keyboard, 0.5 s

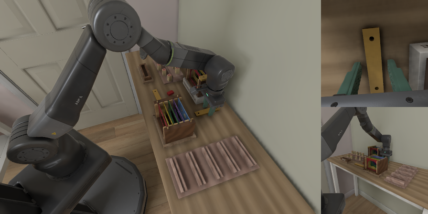R 190 556 426, 0 100 0, -28 0 96, 42. Camera 576, -5 78 63, 100 6 0

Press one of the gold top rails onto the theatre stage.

> f4 x40
